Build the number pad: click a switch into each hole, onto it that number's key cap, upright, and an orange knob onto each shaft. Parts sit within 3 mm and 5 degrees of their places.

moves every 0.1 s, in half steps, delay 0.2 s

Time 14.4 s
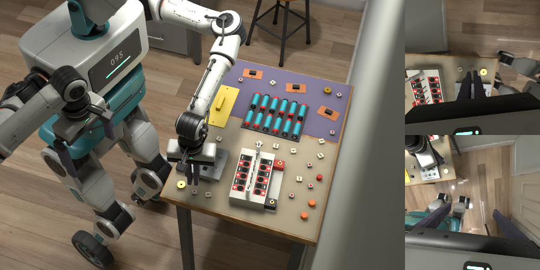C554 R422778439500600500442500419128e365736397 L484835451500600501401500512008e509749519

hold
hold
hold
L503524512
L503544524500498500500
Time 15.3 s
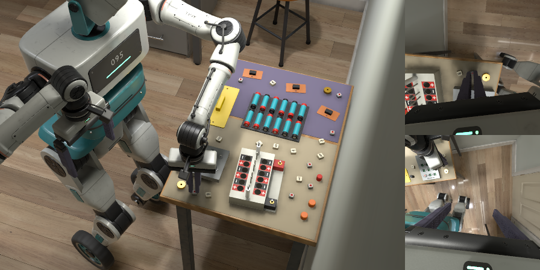C554 R422778439500600500442500419128e365736397 L484844453500600500400500510008e510754520

hold
L500502500
hold
hold
L500502500500500500492
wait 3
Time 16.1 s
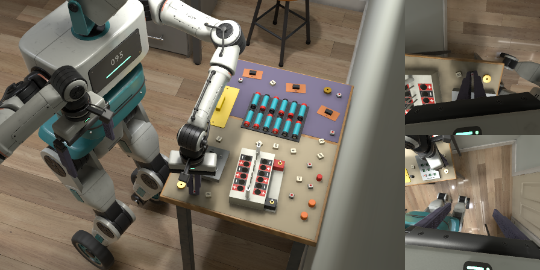C554 R422778439500600500442500419128e365736397 L484845453500600500400500510008e510755519

hold
hold
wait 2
L500480500
L500460504e502470508
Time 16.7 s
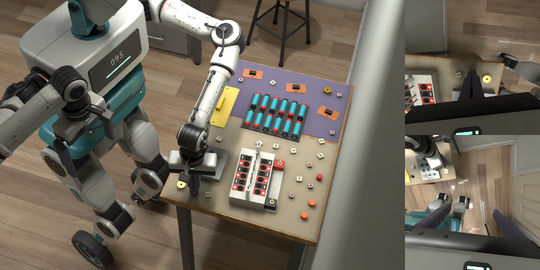C554 R422778439500600500442500419128e365736397 L484845453500600500400500510003e510755519

L498448520500506500500
L494448541500512500500
L492454561500514500500
L490462576503516501500
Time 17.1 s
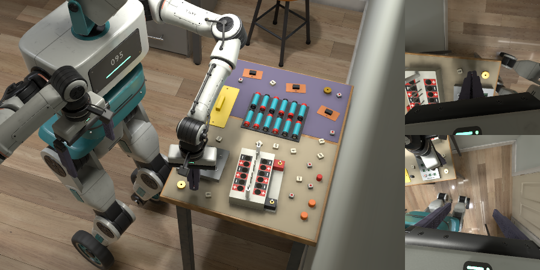C554 R422778439500600500442500419128e365736397 L484837456500600499401500513003e512748524

L490470583503518501500
L491480585503518501500
L491492573501514502500e518482552
L492504556501510502500
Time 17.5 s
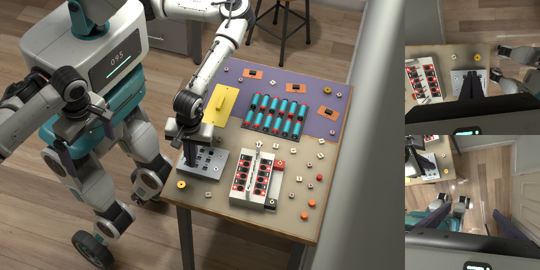C554 R422778439500600500442500419128e365736397 L482829472501600499403501525003e518742538

L496510535503508501500
L499510517
L500506507
hold
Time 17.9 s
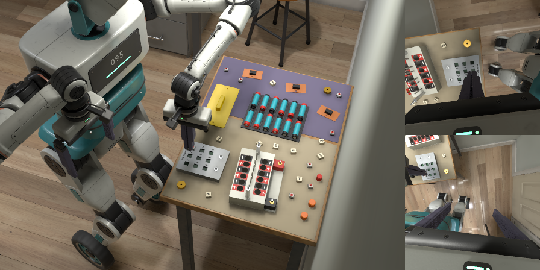C554 R422778439500600500442500419128e365736397 L481830483500600500405500532003e520741543

hold
hold
L500520500
L500538500
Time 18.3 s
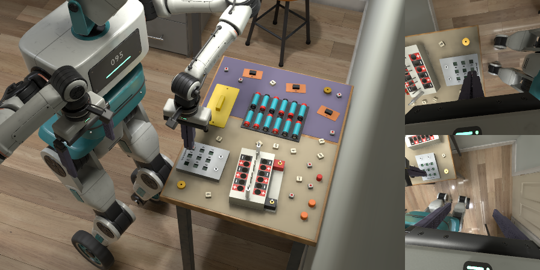C554 R422778439500600500442500419128e365736397 L481830484500600500405500532003e520741544

L500538500
L500530500
L502522499
L500516500
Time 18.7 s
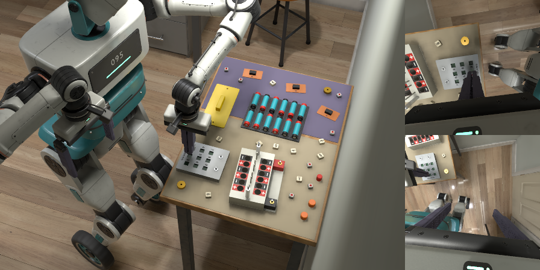C554 R422778439500600500442500419128e365736397 L481838484500600501405500532003e521745542

L500512500
L500510500
hold
hold
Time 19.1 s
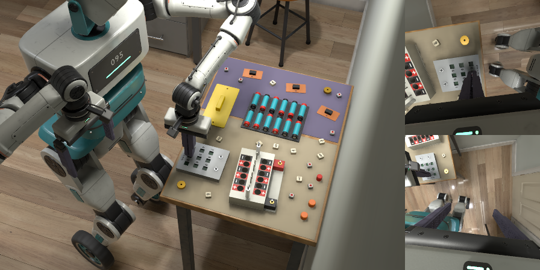C554 R422778439500600500442500419128e365736397 L481840484500600500405500532003e521747541

L500502500
L500498500
hold
L499498498
L499504498
L500508500
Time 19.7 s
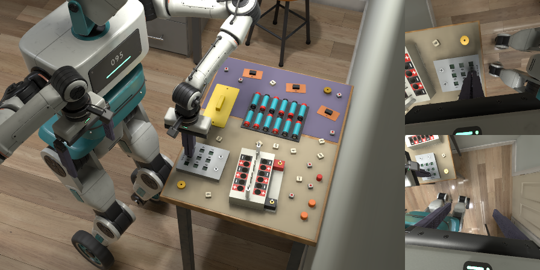C554 R422778439500600500442500419128e365736397 L481840484500600500405500532003e521747541

hold
L500502500
hold
hold
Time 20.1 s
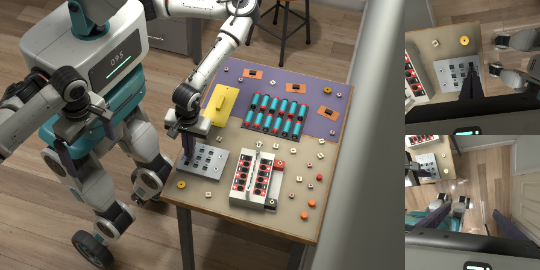C554 R422778439500600500442500419128e365736397 L481841484500600500405500532003e521747541

L500506500
L500514500
L500522500
L500528500
L500530500
hold
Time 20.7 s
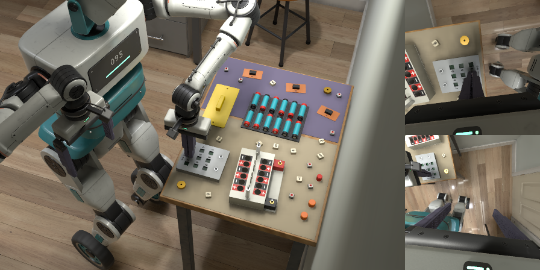C554 R421778440500600500442500419128e365736397 L481841484500600500405500532003e521748541

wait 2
L500520500
L500510500e500496500
L500504500
L500498500
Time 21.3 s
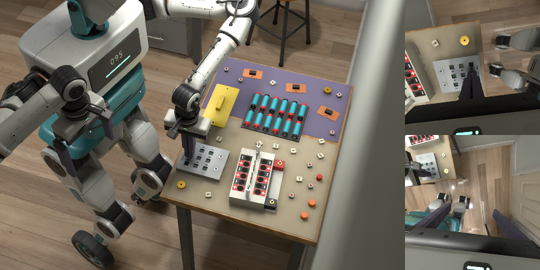C554 R422778439500600500442500419128e365736397 L481841483500600500405500532003e521747541

hold
hold
L500498500499500498510
L500498500499500498506
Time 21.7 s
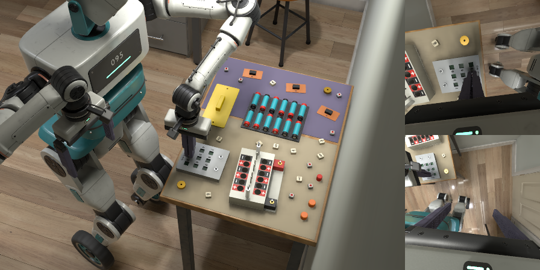C554 R422778439500600500442500419128e365736397 L481841483500600500405500532003e521747541

hold
hold
hold
hold
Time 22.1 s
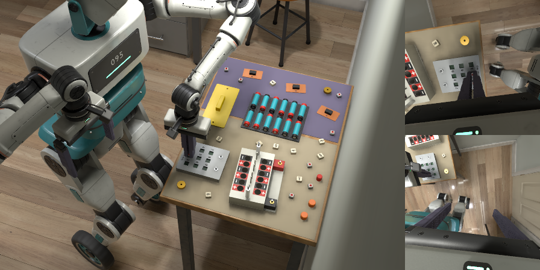C554 R422778439500600500442500419128e365736397 L481841484501600500405501532008e521747541

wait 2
L500480500
L503460505
L516460530501502502500
L531470559
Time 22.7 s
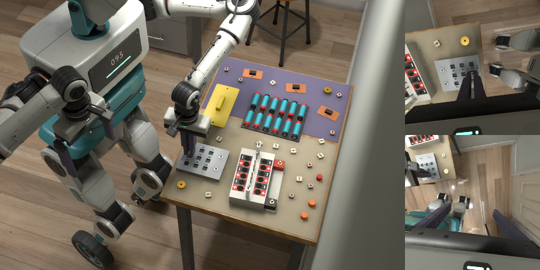C554 R422778439500600500442500419128e365736397 L481836484501600500405501532008e521744542

L542480582500502500500
L550490594e514490616
L552496597500502500500
L551498596
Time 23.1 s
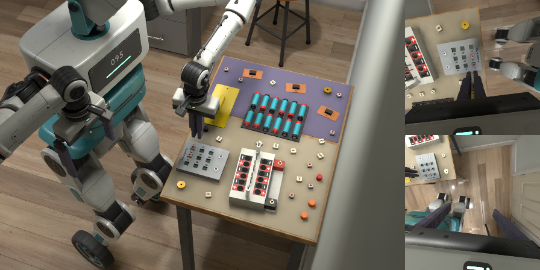C554 R422778439500600500442500419128e365736397 L490832500500600499406500534008e524742564

L551500596502502499500
L552500597
L552502597503504501500e462524619
L552506597e451526616
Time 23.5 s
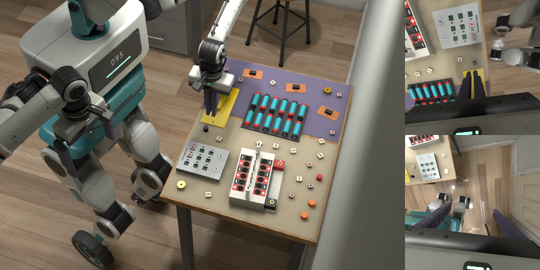C554 R422778439500600500442500419128e365736397 L501831522500600499406501535008e521746593

L552506597502502499500
L552508597
L552510597502502499500
L552514594
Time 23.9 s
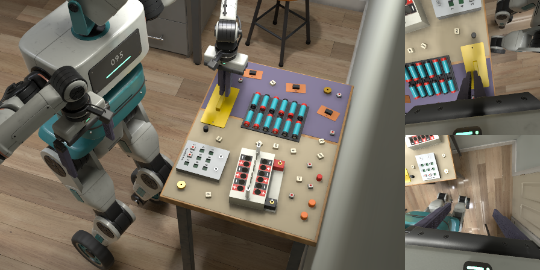C554 R422778439500600500442500419128e365736397 L512832543500600499407500537008e508755618

L546514580503502498500
L536514563
L524512539
L512508521502500499500
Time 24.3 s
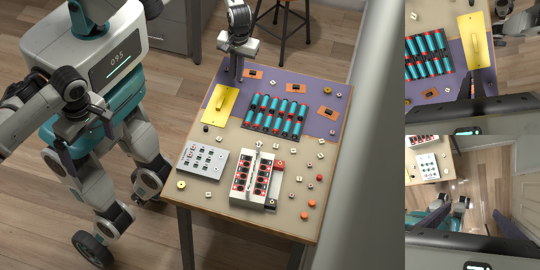C554 R422778439500600500442500419128e365736397 L521835561500600499408500538008e494764631

L505502509
hold
hold
hold
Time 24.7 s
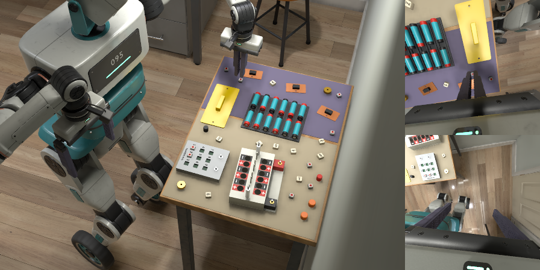C554 R422778439500600500442500419128e365736397 L523836563500600500408500538008e492764632

L506522510
L512544521
L508542516
L501530506
L500518500
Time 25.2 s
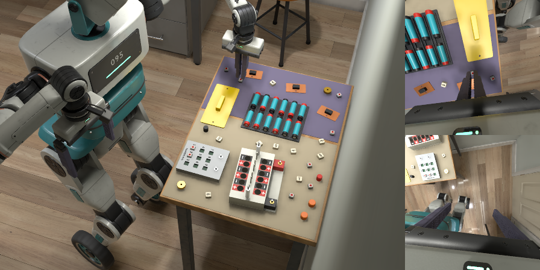C554 R422778439500600500442500419128e365736397 L524843566500600500408500539008e491765633

L502508499
L502502499
hold
hold
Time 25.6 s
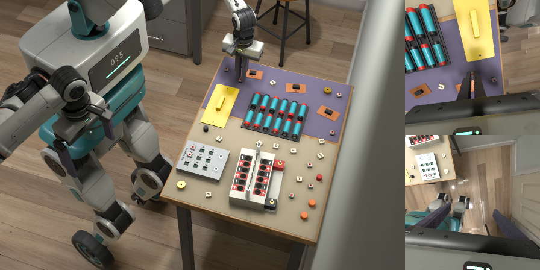C554 R422778439500600500442500419128e365736397 L524845566500600500408500539008e492765633

L500502500500500500492
hold
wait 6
L500480500
L498460497
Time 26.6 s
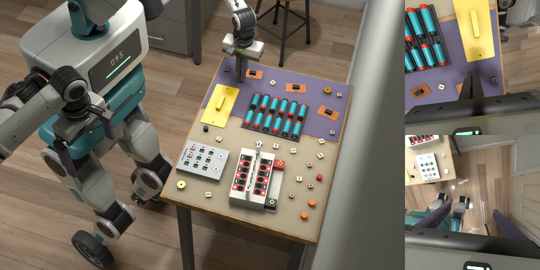C554 R422778439500600500442500419128e365736397 L524845566500600500408500539003e492765632

L487448475
L473446451500498500500
L464456428
L456468412
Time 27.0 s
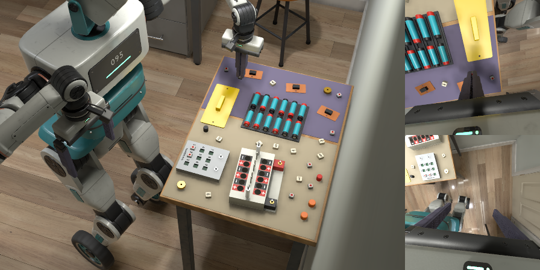C554 R422778439500600500442500419128e365736397 L522837563501600500408501538003e494763631

L449476404499498503500
L448482403e573448412
L450486402498498501500e568450400
L450488402e560456391
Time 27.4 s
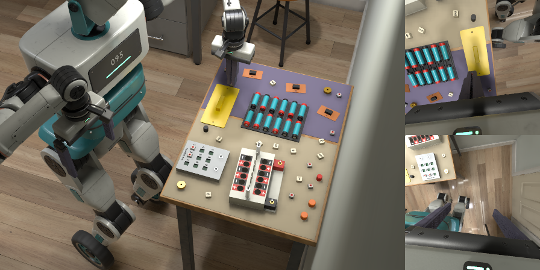C554 R422778439500600500442500419128e365736397 L512830543500600501407500537003e510753615

L447492401498498501500e552462385
L450494402e540468380
L450496402498498501500e528474376
L451496399e518480379
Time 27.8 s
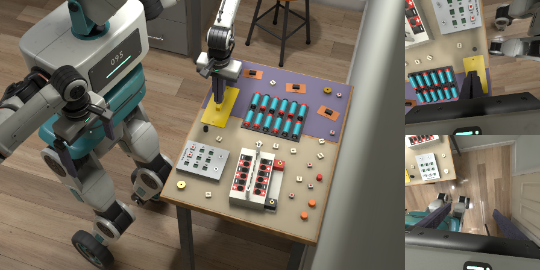C554 R422778439500600500442500419128e365736397 L501827522501600501407500536003e522744588

L451500399497498502500e505490378
L450502402498496501500e496492381
L450504402e487494386
L451508403e480500393
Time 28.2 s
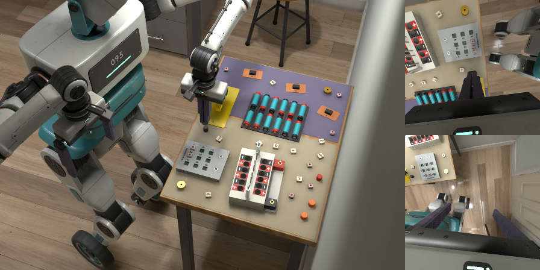C554 R422778439500600500442500419128e365736397 L490827500500600501406500534003e524741560

L460510419497498499500
L470512439
L481510460
L491506477
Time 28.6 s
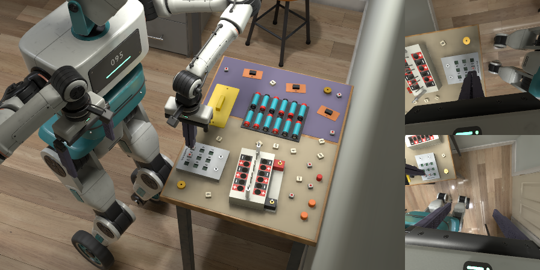C554 R422778439500600500442500419128e365736397 L480829481500600501405500533003e519742539

L498502492498500501500
hold
hold
hold
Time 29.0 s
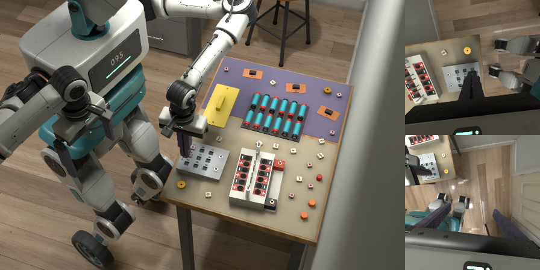C554 R422778439500600500442500419128e365736397 L478830476500600500405500532003e518743537

L500520500
L500538500
L502540499
L502532499
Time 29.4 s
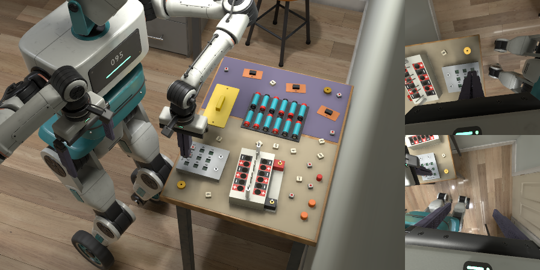C554 R422778439500600500442500419128e365736397 L478833477500600500405500533003e519745536

L500522500
L500516500
L500512500
L500510500
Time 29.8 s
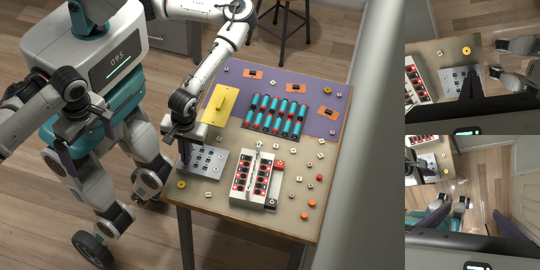C554 R422778439500600500442500419128e365736397 L478839476500600500405500533003e519749535

hold
hold
hold
L500506500
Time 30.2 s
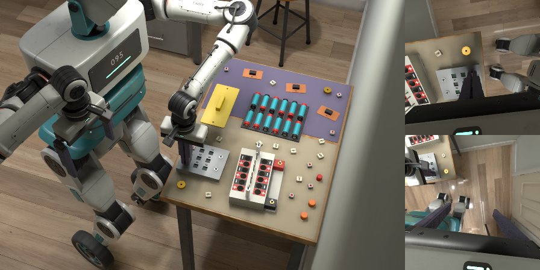C554 R422778439500600500442500419128e365736397 L478841477500600500405500533003e519749535

L500514500
L500522500e500508496
L500528500e499510494
L500530500e499512494
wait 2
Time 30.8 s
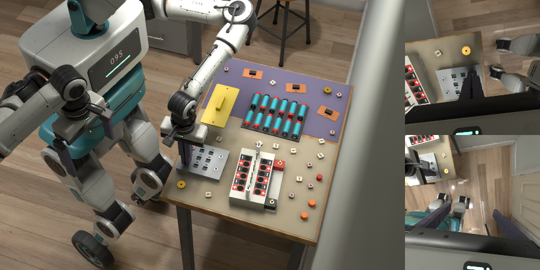C554 R421778440500600500442500419128e365736397 L478841477501600500405501532003e519749535

L500520500
L500510500
L500504500
L500500500
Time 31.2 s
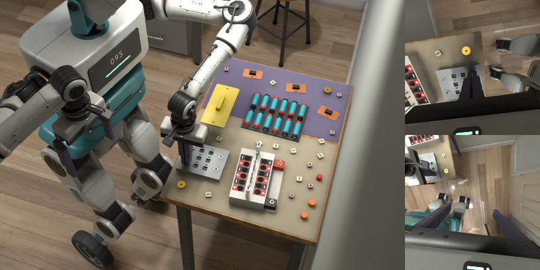C554 R422778439500600500442500419128e365736397 L478841477500600500405500533003e519749535

L500498500
hold
hold
L500498500500500500510
L500498500500500500506
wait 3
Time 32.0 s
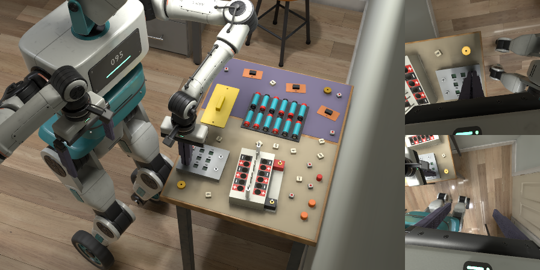C554 R422778439500600500442500419128e365736397 L478841477500600500405500533003e519749535

hold
hold
hold
hold
